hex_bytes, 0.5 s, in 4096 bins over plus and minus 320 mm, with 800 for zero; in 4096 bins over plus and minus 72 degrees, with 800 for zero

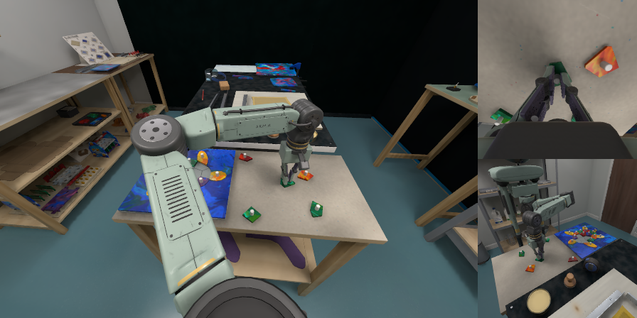R 177 465 421, 0 100 0, 100 0 9, 10. Base. Camera 495, 0 67 74, 100 0 0

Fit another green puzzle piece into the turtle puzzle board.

8077EE78D800800800F0D800800800
